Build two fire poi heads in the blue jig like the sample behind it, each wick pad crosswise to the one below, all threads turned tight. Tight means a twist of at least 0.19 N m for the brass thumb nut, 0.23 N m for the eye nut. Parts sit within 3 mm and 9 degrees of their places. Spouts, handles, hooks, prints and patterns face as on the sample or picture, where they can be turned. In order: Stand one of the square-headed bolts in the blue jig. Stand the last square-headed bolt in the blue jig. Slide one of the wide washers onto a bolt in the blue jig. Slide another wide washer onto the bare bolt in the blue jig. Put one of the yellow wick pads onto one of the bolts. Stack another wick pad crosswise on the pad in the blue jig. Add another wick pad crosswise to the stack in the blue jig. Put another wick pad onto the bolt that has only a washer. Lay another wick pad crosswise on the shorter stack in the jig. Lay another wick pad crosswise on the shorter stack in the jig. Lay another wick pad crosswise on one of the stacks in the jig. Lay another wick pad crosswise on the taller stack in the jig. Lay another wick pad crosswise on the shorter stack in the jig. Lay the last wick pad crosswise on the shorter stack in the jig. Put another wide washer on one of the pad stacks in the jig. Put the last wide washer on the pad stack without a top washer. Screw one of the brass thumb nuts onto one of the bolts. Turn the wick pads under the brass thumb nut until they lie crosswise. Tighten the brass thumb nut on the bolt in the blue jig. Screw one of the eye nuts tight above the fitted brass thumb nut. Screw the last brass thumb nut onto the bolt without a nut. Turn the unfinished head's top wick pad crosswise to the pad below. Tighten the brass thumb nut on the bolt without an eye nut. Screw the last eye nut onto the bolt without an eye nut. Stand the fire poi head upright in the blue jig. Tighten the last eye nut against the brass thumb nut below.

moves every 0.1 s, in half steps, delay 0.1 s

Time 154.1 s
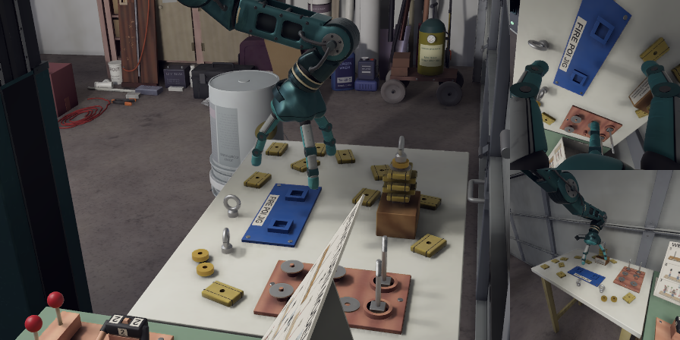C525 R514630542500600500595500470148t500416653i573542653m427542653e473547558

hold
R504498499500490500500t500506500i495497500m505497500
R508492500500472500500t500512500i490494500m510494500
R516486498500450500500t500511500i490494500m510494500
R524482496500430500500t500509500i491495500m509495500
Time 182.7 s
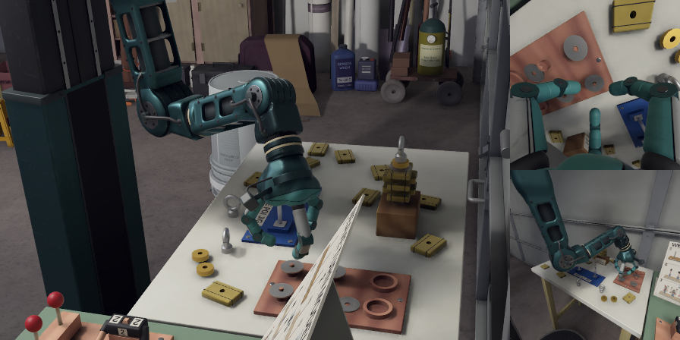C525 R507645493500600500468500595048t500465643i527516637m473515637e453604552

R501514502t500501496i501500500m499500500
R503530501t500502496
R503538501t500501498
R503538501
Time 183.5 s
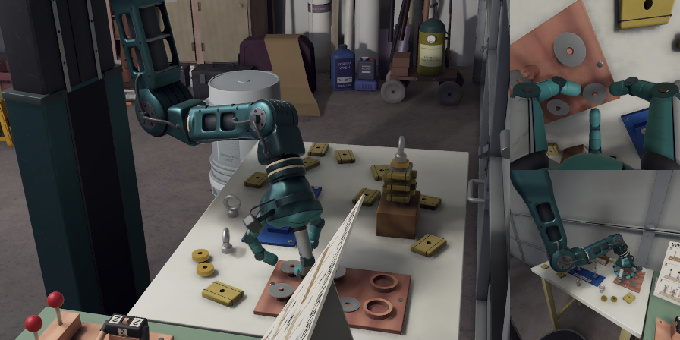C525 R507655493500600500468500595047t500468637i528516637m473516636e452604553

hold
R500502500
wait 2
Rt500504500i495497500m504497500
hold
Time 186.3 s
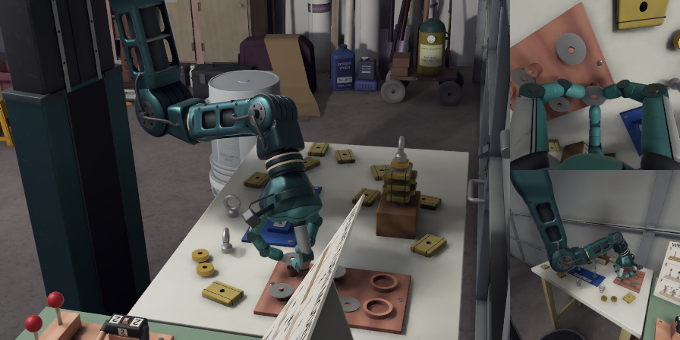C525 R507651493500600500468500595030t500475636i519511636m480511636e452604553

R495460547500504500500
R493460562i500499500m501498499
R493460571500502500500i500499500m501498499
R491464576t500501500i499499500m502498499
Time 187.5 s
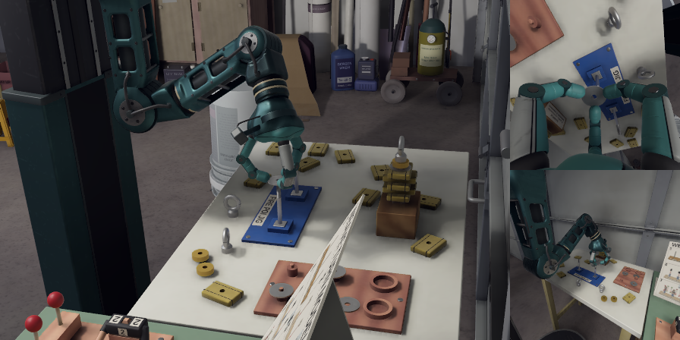C525 R503635532500600500469500595030t500475636i519511636m480511636e440605563

Ri500499500m501498499
R500500500i500499499m501498499
hold
Ri500499499m501498499
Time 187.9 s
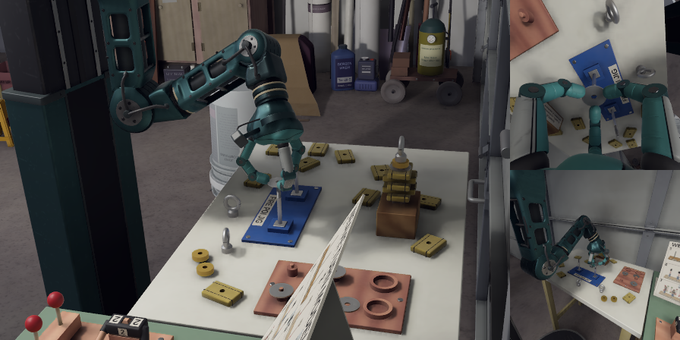C525 R503636533500600500468500595030t500475636i519511636m480511636e438605563

Ri500499500m501498499
R502502499i500499500m501498499
R502504499498500501500i500499500m501498499
R500506500i500499500m501498499
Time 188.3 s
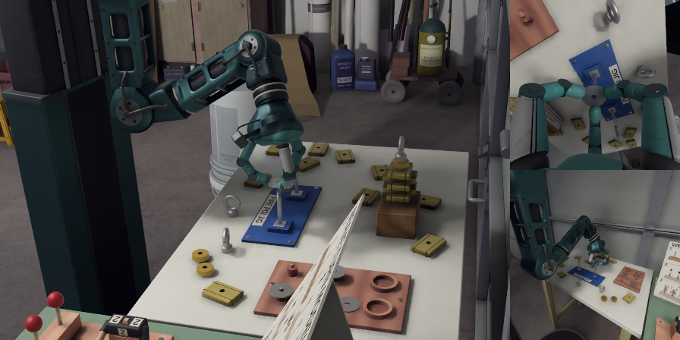C525 R503637533500600500468500595030t500475636i519511636m480511636e438605563

R500508500i500499500m501498499
R500508500i500499500m501498499
Ri500499500m501498499
Ri500499499m501498499
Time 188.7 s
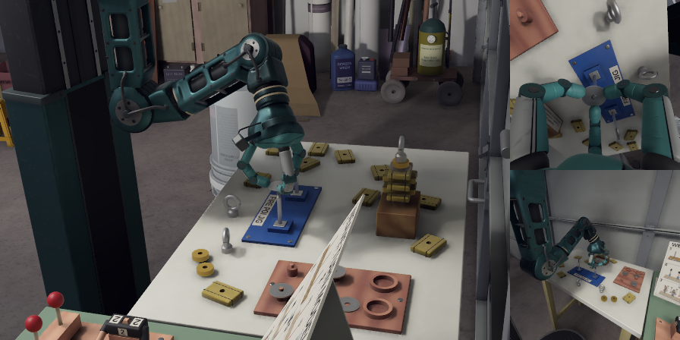C525 R503638533500600500468500595030t500475636i519511636m480511636e438605563

Ri500499499m501498499
Ri500499500m501498499
R500502500i500499500m501498499
R500518500i500499500m501498499
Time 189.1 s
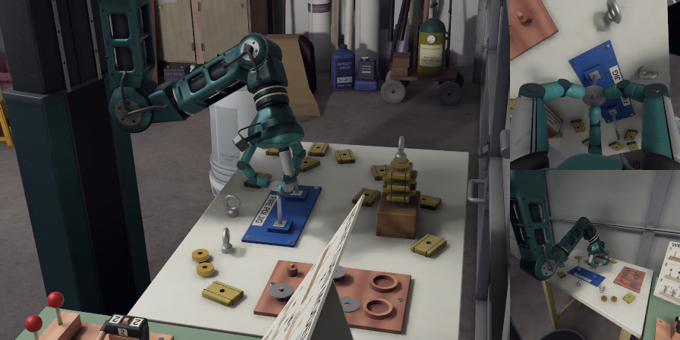C525 R503638533500600500468500595030t500475636i519511636m480511636e438605563

R500534500i500499500m501498499
R497540499i500499500m501498499
R497540499i500499500m501498499
R500542500i500498499m501498499
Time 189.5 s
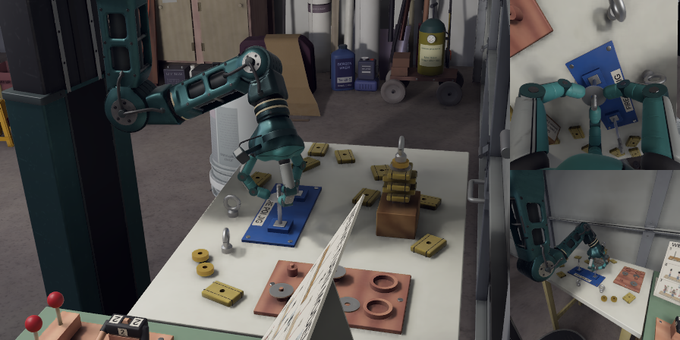C525 R503645533501600499468501595031t500475635i520512635m480512634e435605564

R500554500
R502546499i497498499
R500540500
R498528501
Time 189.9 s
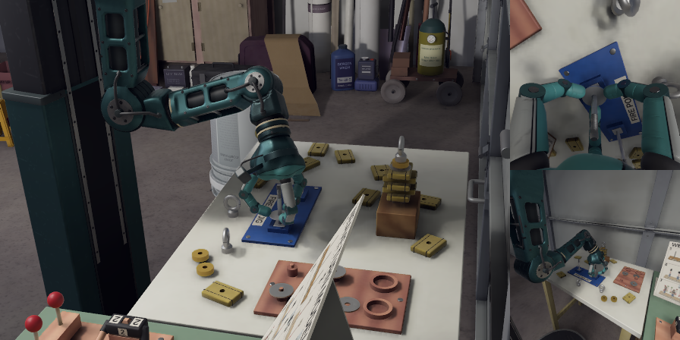C525 R503654533500600500468500595031t500475636i520511636m480512636e434605564

R500514500
hold
hold
R500500500
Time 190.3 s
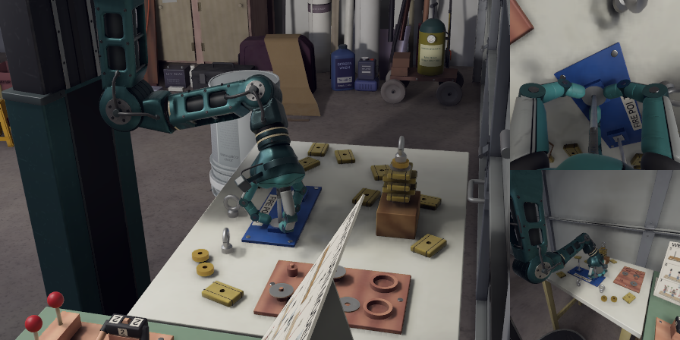C525 R503657533500600500468500595031t500475636i520511636m480512636e433605564

hold
hold
hold
Ri499499499m501499499
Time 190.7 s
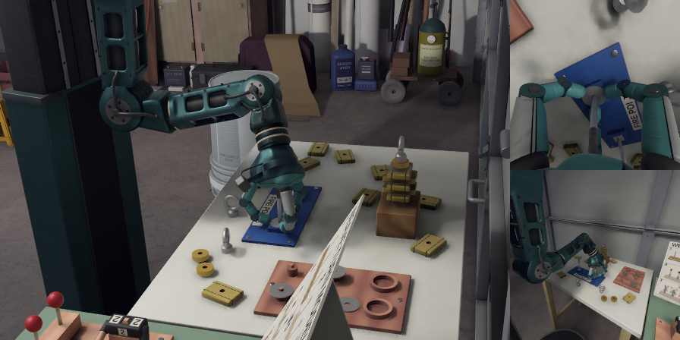C525 R503657533500600500468500595031t500475636i520511636m480512636e433605564

Rt500501500i499500500m501500500
Rt500499500i501501500m499501500
Rt500498500i502501500m498501500
Rt500497500i503502500m497502500
Rt500495500i506503500m495503500
Rt500495500i506503500
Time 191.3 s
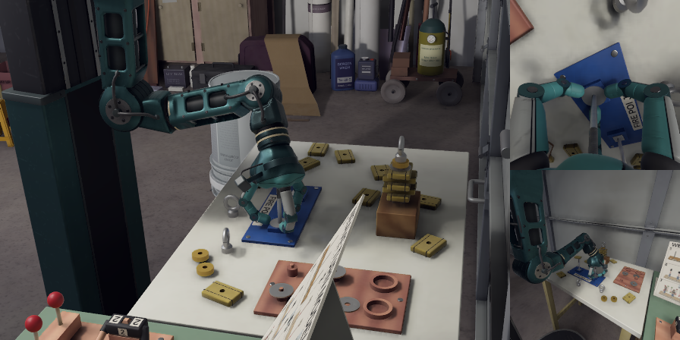C525 R503657533500600500468500595034t500473636i521512636m478513636e433605564

Rt500497500m496502501
hold
hold
hold
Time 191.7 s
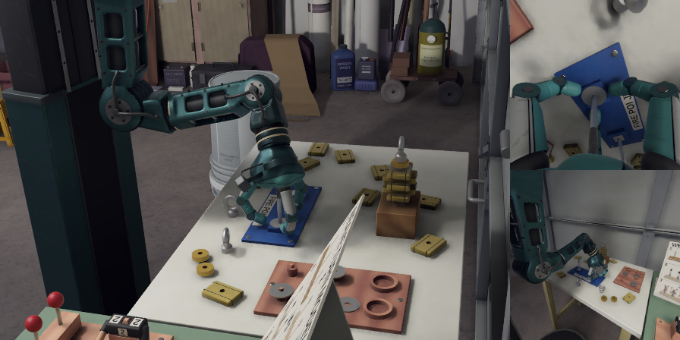C525 R503657533500600500468500595046t500469636i527515636m473515637e433605564

hold
R500484500
R500470500
R502464499
R500468500
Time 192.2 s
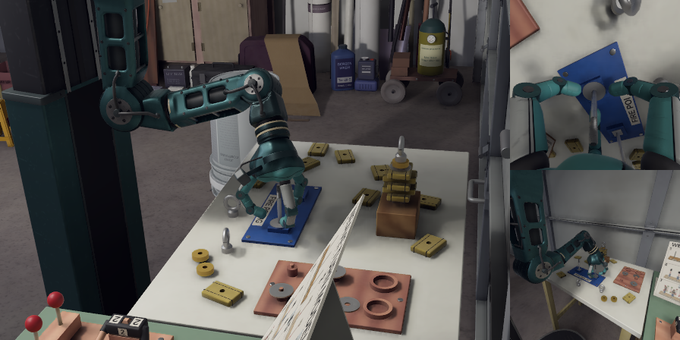C525 R503653533500600500468500595046t500469636i527516636m473516637e433605564

R500480500
hold
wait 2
Rt500498502i502501502m498501502
Rt500487510i512507510m488507510
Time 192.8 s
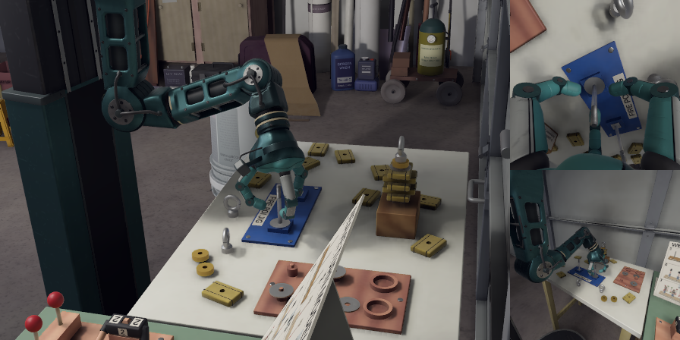C525 R503650533500600500468500595046t500469636i527516636m473516637e434605564

Rt500471516i528516516m472516516
Rt500460514i537521514m463521514
Rt500464506i533519506m467519506
Rt500476500i520512500m480512500
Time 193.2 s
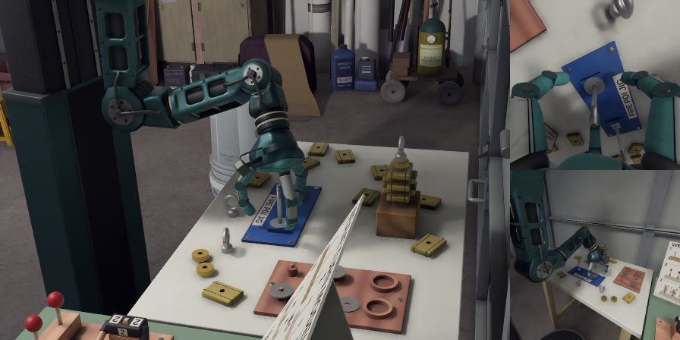C525 R503650533500600500468500595104t500441653i553530653m447530653e434605564

Rt500488498
hold
hold
R500498496t500501500
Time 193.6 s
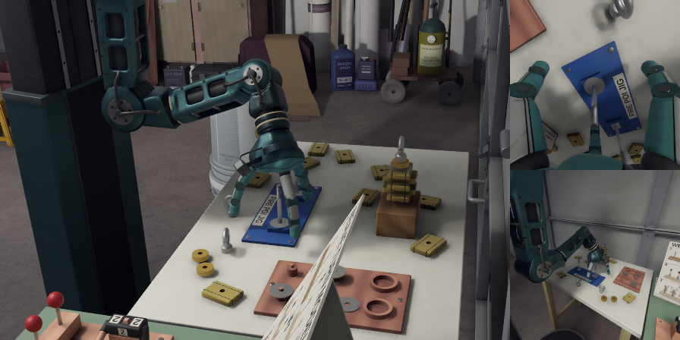C525 R503650533500600500468500595148t500416652i573542653m427542653e434605564

R508498476500504500500t500511500i495497500m505497500
R517496449500510500500t500513501i490494500m510494500
R529494419500514500500t500511500i491495500
R537492394500518500500t500506499i491495499m508495499
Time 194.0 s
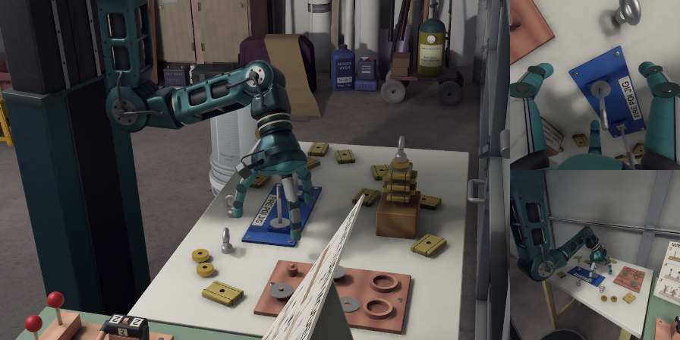C525 R504649528500600500472500596137t500426653i567539653m433539653e438605564

R541490381500516500500t500505499i491495499m509495499
R541490377500514500500t500504500i491495500m509495500
R540492375498510501500t500505500i490494500m510494500
R540494375498508501500t500506500i489494500m510494500
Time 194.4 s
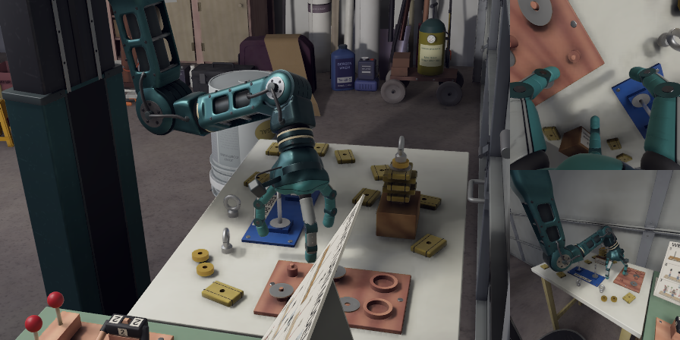C525 R512648504500600501483499598114t500433652i556532652m444532652e455604555

R540496379499506498500t500508500i490494500m510494500
R538500387499504498500t500508500i490494500m510494500
R529508414t500508500i490494500m510494500
R521512443t500508500i490494500m510494500
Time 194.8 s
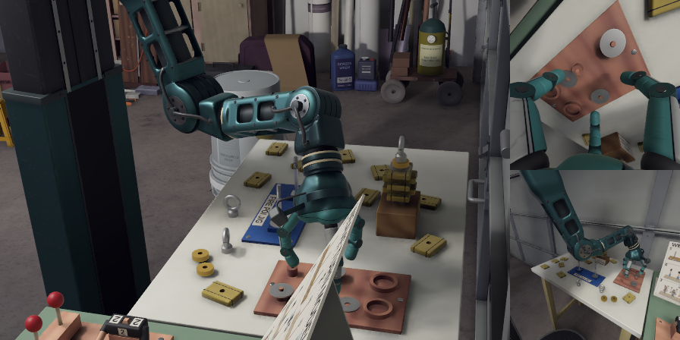C525 R521647478500600501487499599090t500442652i544525652m456526653e469597538

R512510474t500508500i496497500m504497500
R504502494t500510500i496497500m505497500
Rt500512500
Rt500501500i496498499m504498499
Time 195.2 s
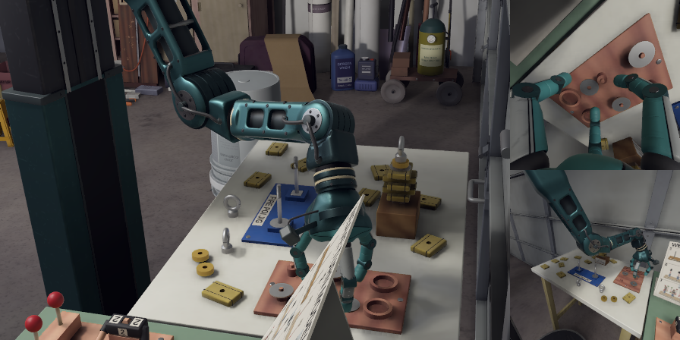C525 R523649470500600501487499599071t500452652i536521653m464521653e473594533

Rt500503499i492496498m508496498
R500504500500502500500t500504500i499500500m501500500
R500514500498502501500t500505500i498499500m503498500
R500522500497502499500t500500501i503502501m497502501
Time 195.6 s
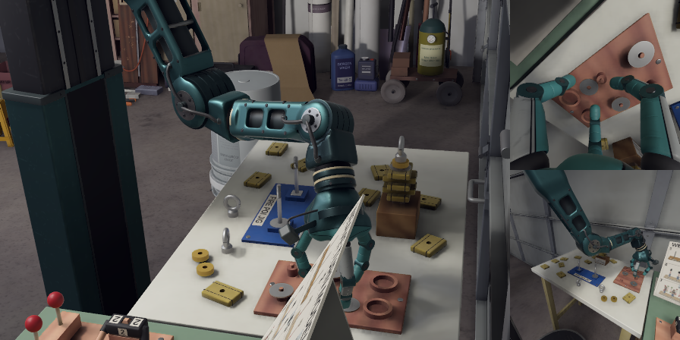C525 R523649471500600501488499599057t500459652i530517651m470517652e473594533

R500528500t500501500
R500526500t500501500
R500520500
R499510498
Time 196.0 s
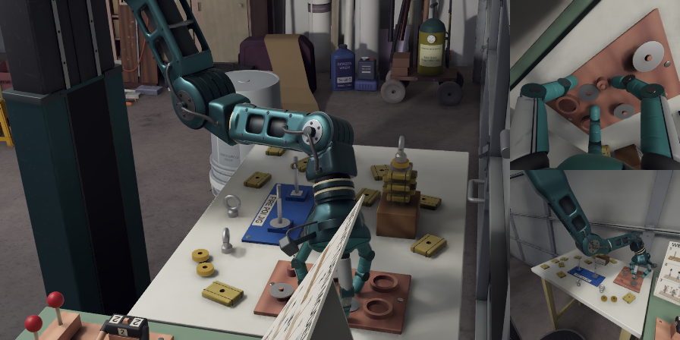C525 R523654471500600500489500599060t500461652i533519652m467519652e473594533

R498506496
R496506493
R492506488
R490506485
